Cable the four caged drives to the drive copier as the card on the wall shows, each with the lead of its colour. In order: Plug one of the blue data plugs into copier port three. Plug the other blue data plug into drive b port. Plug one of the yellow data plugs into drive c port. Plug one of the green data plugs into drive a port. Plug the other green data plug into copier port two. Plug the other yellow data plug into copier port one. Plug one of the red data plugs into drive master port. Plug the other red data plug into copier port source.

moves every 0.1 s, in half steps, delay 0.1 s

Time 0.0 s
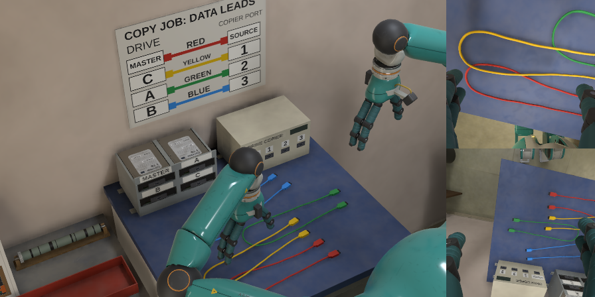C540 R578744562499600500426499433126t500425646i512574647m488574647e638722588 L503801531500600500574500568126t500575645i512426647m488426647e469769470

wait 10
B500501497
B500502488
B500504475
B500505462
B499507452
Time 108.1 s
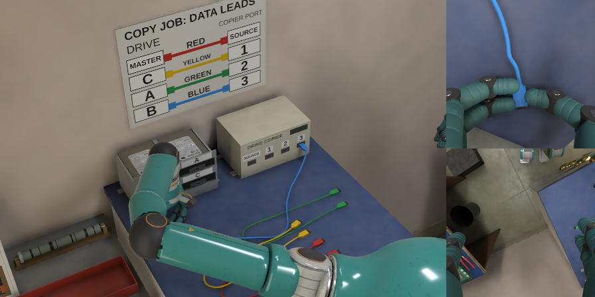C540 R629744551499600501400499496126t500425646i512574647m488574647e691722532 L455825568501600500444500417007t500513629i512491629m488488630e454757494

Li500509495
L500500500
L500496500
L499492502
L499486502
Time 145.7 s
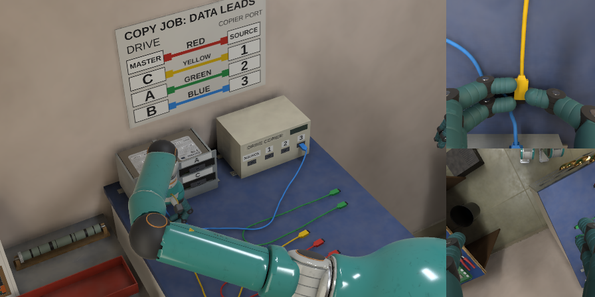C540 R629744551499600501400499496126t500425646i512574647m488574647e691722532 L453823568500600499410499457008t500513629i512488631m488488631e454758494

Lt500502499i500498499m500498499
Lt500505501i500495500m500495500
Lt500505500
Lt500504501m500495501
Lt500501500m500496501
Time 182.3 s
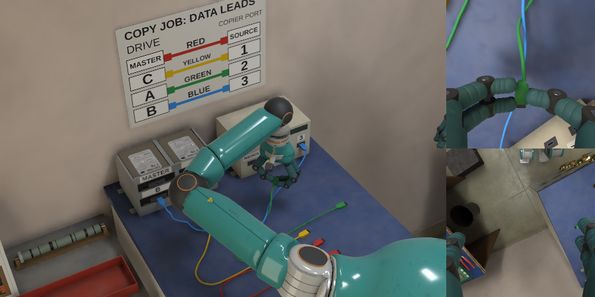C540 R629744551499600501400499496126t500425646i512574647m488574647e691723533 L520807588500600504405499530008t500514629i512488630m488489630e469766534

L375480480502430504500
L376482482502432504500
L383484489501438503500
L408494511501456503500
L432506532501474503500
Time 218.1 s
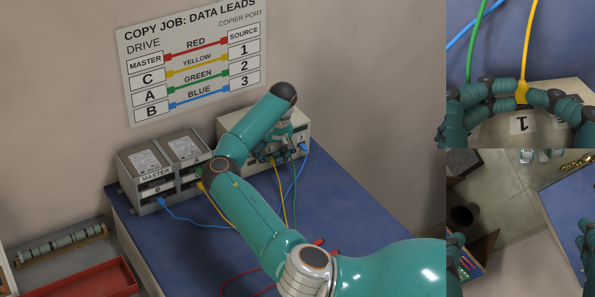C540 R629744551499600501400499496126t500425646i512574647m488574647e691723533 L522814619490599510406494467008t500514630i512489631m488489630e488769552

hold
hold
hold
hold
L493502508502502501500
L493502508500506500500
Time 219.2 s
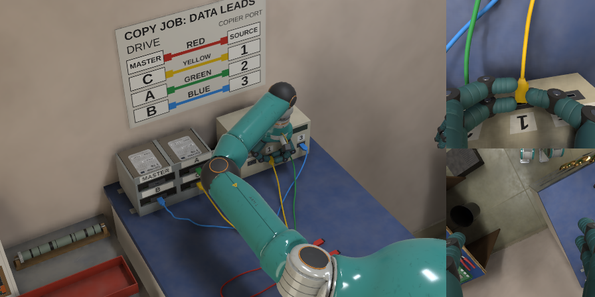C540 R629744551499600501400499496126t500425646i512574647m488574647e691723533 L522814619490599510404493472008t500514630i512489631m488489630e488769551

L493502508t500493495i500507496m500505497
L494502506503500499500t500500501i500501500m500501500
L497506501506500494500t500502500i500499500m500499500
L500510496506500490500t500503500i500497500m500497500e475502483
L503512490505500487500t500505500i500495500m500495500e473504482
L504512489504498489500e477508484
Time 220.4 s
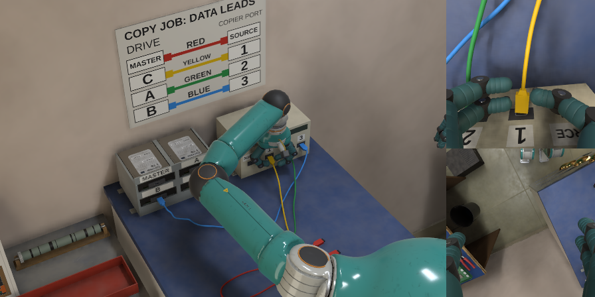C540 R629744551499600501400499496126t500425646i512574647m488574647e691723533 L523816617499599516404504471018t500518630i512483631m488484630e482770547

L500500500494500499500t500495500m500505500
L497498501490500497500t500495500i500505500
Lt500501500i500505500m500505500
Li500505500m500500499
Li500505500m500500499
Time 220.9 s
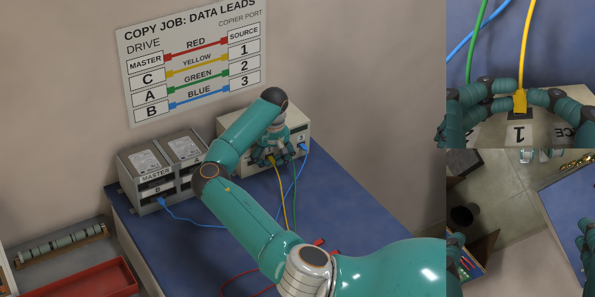C540 R629744551499600501400499496126t500425646i512574647m488574647e691723533 L522815617500599512404504471010t500515630i512489631m488487631e483771548

L500500500i500505500
L502500501496500500500i500505500
Li500505500
L505498503496500500500i500505499
L508494507t500496498i500502498m500502499
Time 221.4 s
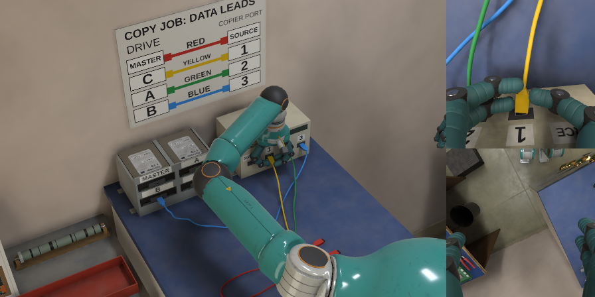C540 R629744551499600501400499496126t500425646i512574647m488574647e691723533 L523815617501599510404503471009t500517630i512495631m488486630e484771549

L505496508t500490495i500506496m500506497
L502498508t500485491i500509493m500510495
L500500512t500484490i500511493m500510495
L501500514t500485491
L498500515
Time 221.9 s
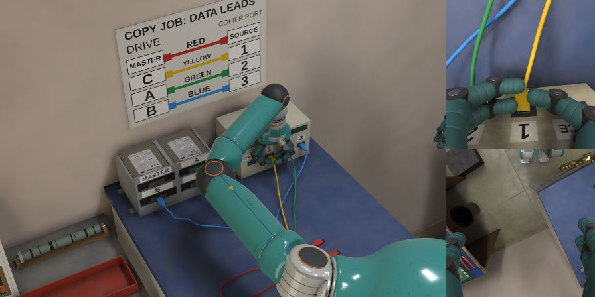C540 R629744551499600501400500496126t500425646i512574647m488574647e691723533 L523815618501600509405503470004t500515629i512497630m488490629e486770550

L494500515
L492500514i500510494
L490500513i500510494m500509496
Lt500486492
hold
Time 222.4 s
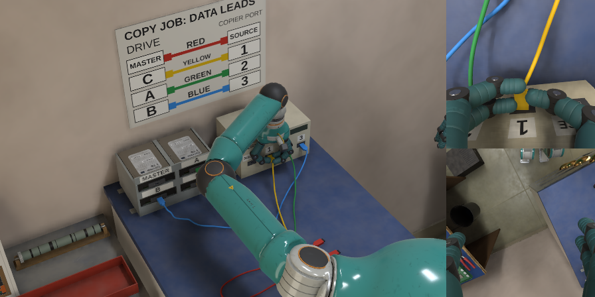C540 R629744551499600501400499496126t500425646i512574647m488574647e691723533 L523814619501600509404503471003t500513629i512497630m488489629e486770550

Lm500510495
hold
hold
L500502504t500491495i500504497m500506497
L504502500t500501499i500492499m500497499
L505502499t500507500i500485500m500492501
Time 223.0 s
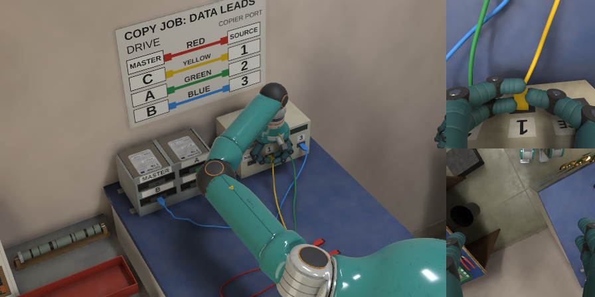C540 R629744551499600501400499496126t500425646i512574647m488574647e691723533 L523814619501600509404503471003t500513629i512497630m488489630e485770550

L505502499t500508500i500485500m500490501
Lt500507501i500486501
Lt500503500i500494501
Li500499500m500496501
Lt500499500
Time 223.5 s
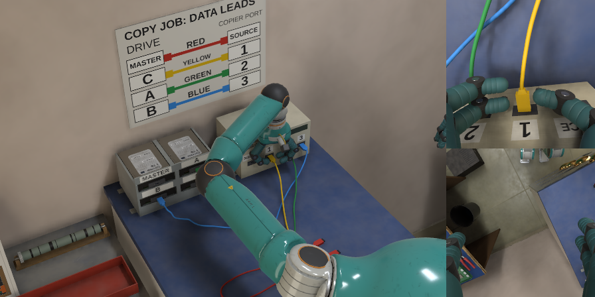C540 R629744551499600501400499496126t500425646i512574647m488574647e691723533 L523815618501600509404503471025t500522630i512479630m488481630e485770550

L501500498t500501500i500501500m500497501
L503488495i500499500
L505472487498500499500t500501500i500499500
L517462468493502500500m500501500
L528466445487506502500
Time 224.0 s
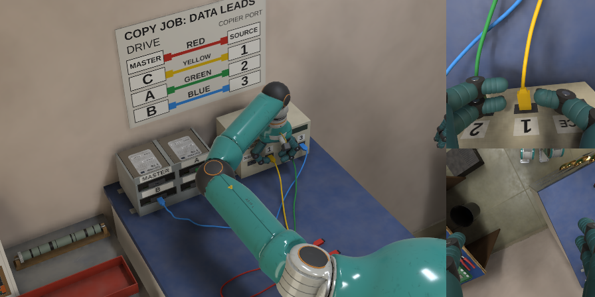C540 R629744551499600501400499496126t500425646i512574647m488574647e691723533 L524812617501600509404504471027t500522629i512479630m488477631e485769550

L538478416486524504500e487482487
L539492395489546503500
L540502382495564501500
L537510378498576499500
L538514376498580499500
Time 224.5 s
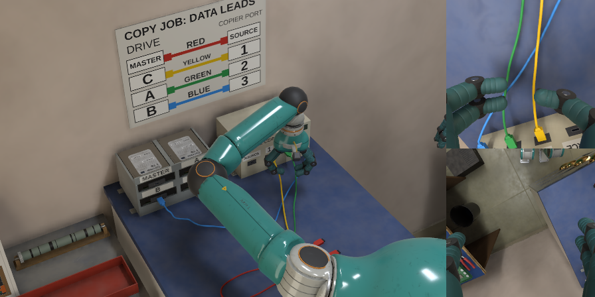C540 R629744551499600501400499496126t500425646i512574647m488574647e691723533 L533807597499600501400499494027t500523629i512479630m488479631e480766545

L537514378496580500500e475502479
L538512381496578500500e482494483
L536514384497576498500
L531514400498566499500
L523520421498552499500
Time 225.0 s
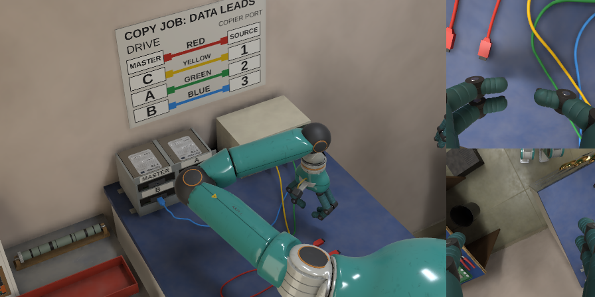C540 R629744551499600501400499496126t500425646i512574647m488574647e691723533 L544811561499600501426499567027t500523629i512479630m488479631e474766539

L516524454497532498500
L507528481497514498500
L503520495
L501506498500502500500
hold
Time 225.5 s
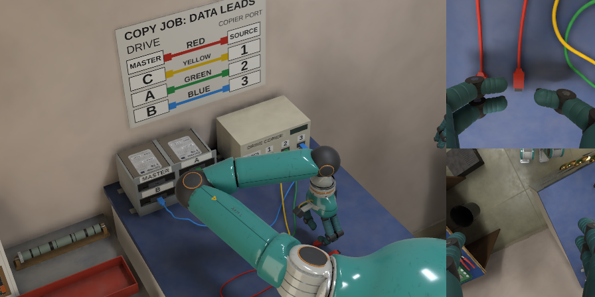C540 R629744551499600501400499496126t500425646i512574647m488574647e691723533 L547817550500600500446500584027t500523629i512479630m488479631e474769540

hold
L498516496500498500500
L498532492501498498500t500497499i500502499m500502499
L497534494t500497500i500502500m500502500
L499528497t500497499i500502499m500503499
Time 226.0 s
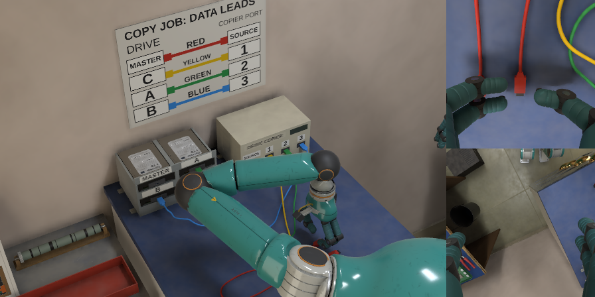C540 R629744551499600501400499496126t500425646i512574647m488574647e691723533 L547820549500600500446500584026t500522629i512479630m488479631e474771540

L500522500t500495498i500504499m500505498
L500516500t500500499i500501500m500501500
Lt500498499i500502499m500502499
Lt500502502i500499501m500498501
Lm500497502
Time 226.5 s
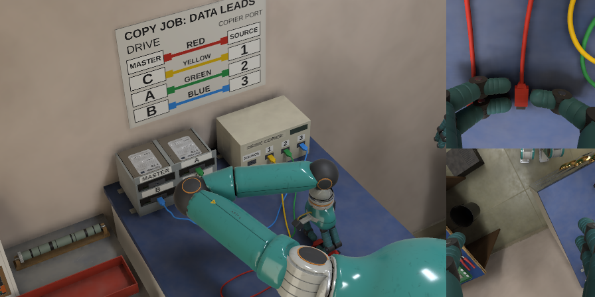C540 R629744551499600501400499496126t500425646i512574647m488574647e691723533 L547825549500600500446500584018t500518628i512482629m488483629e473774539

hold
Lt500496501i500503501m500502502
Li500504501m500504501
Lt500495500
L499500502t500496500i500505500m500505500
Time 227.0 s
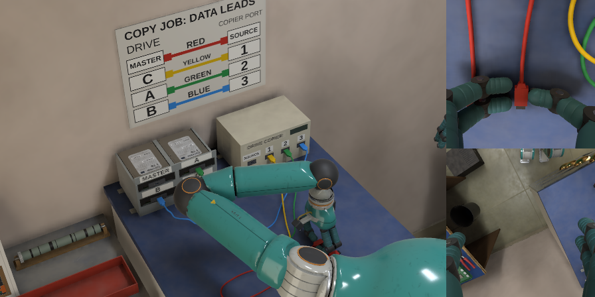C540 R629744551499600501400499496126t500425646i512574647m488574647e691723533 L547825548500600500446500584016t500516629i512483631m488484631e473774539

Li500505500m500505500
Lt500502500i500505500m500501500
Lt500499499i500502499m500502499
Lt500493495i500505496m500506496
Lt500487492i500508494m500510494
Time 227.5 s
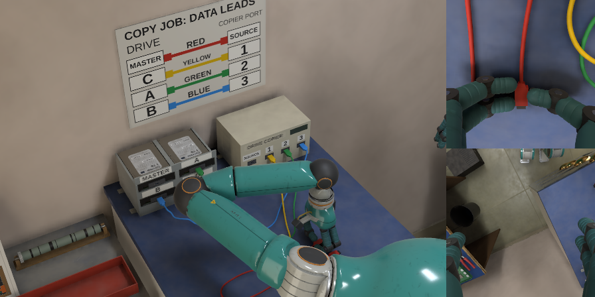C540 R629744551499600501400499496126t500425646i512574647m488574647e691723533 L547825549500600500446500584010t500515630i512488631m488487631e473773539

L500500500i500509494
Lt500487492i500511494m500510495
hold
Lm500511495
hold
L500494500
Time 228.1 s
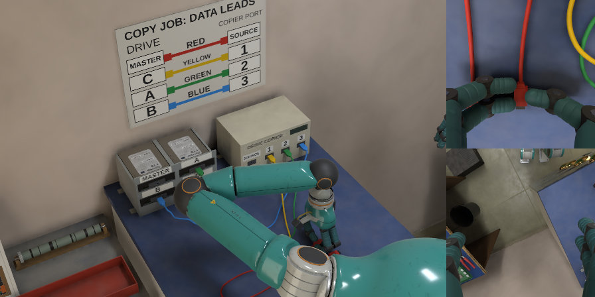C540 R629744551499600501400499496126t500425646i512574647m488574647e691723533 L547825549500600500446500584008t500513629i512488630m488488630e473773539

L500490500
L500484500
L497480501
L486472504500498500500
L472466504498494499500
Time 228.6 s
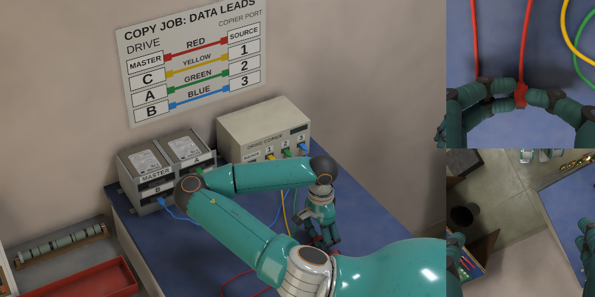C540 R629744551499600501400499496126t500425646i512574647m488574647e691723533 L546821549500600501446500584008t500513629i512488630m488488630e473772539

L447466511500480500500
L421472516500468500500
L398474519500456500500
L386476521503448499500
L381474525504444500500
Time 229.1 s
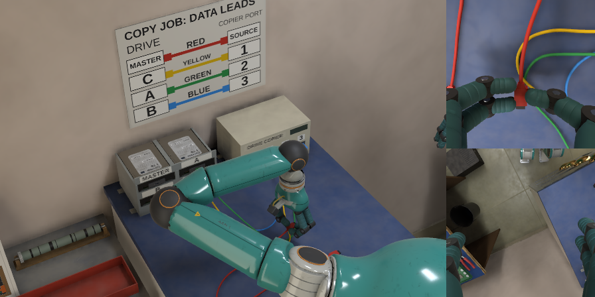C540 R629744551499600501400499496126t500425646i512574647m488574647e691723533 L527813552501600501425500566008t500513629i512488630m488488630e462765522

L382474523502444501500
L379476524502444501500
L379476524503444502500
L380476522503444502500
L379474524503442502500
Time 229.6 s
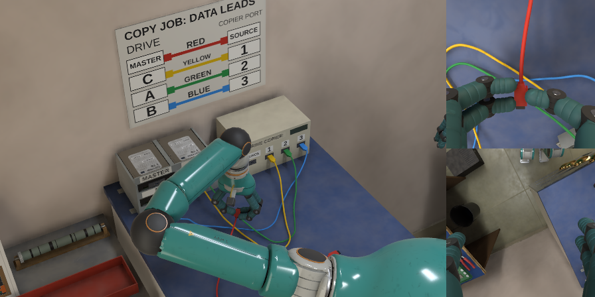C540 R629744551499600501400499496126t500425646i512574647m488574647e691723533 L494806559500600504402500519008t500513629i512488630m488488630e455756495

L381474525502444504500
L381476525502444504500
L384482527502446504500
L394488530502452504500
L419508538501468503500
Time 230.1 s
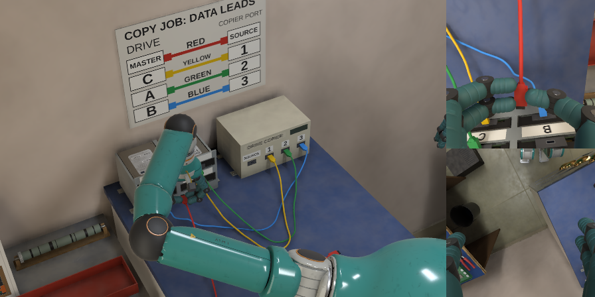C540 R629744551499600501400499496126t500425646i512574647m488574647e691723533 L462800565497600505405499468008t500513629i512488630m488488630e455753489

L448524546501484503500
L468522542
L483510532
L493502517
L499500506
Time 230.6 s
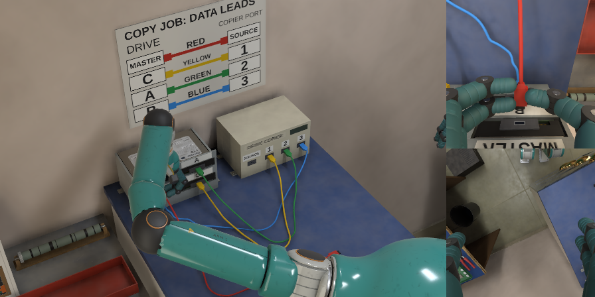C540 R629744551499600501400499496126t500425646i512574647m488574647e691723533 L451803575496600505410498457008t500513629i512488630m488488630e455759498

hold
hold
hold
L495500513499500502500
L489500523498500503500e505506531
